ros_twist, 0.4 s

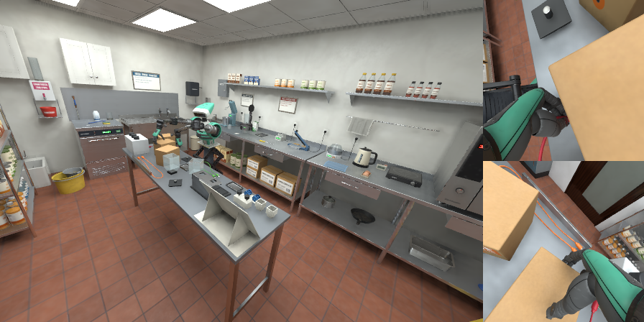R 616 -40 1039, -30 -4 -95, 94 17 -31, 87, tips 15 -6 124, 24 96 126, 6 96 126, -10 40 66, -21 39 60. L 419 -71 917, 22 -54 -81, 31 -75 59, 0, tips 15 -47 123, 22 -56 125, 6 -48 126, -10 -43 56, -22 -42 51. Base. Camera 1372 1922 1679, -68 -62 -38, -70 71 9

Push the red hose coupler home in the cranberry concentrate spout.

right_twist: {linear: {x: 0.039, y: 0.006, z: 0.004}, angular: {x: 0.00, y: 0.00, z: 0.00}}
right_gripper: {position: 0.069}
right_thumb: {thumb_x: 0.000, thumb_y: 0.000, thumb_z: 0.000}
right_index: {index_x: 0.002, index_y: 0.009, index_z: 0.000}
right_middle: {middle_x: 0.000, middle_y: 0.007, middle_z: 0.002}
right_ring: {ring_x: 0.000, ring_y: 0.000, ring_z: 0.000}
right_little: {little_x: 0.000, little_y: 0.000, little_z: 0.000}
left_twist: {linear: {x: -0.027, y: -0.003, z: -0.002}, angular: {x: 0.00, y: 0.00, z: 0.00}}
left_gripper: {position: 0.000}
left_thumb: {thumb_x: 0.000, thumb_y: 0.000, thumb_z: 0.000}
left_index: {index_x: 0.000, index_y: 0.000, index_z: 0.000}
left_middle: {middle_x: 0.000, middle_y: 0.000, middle_z: 0.000}
left_ring: {ring_x: 0.000, ring_y: 0.000, ring_z: 0.000}
left_little: {little_x: 0.000, little_y: 0.000, little_z: 0.000}
cmd_vel: {linear: {x: 0.000, y: 0.000}, angular: {z: 0.000}}
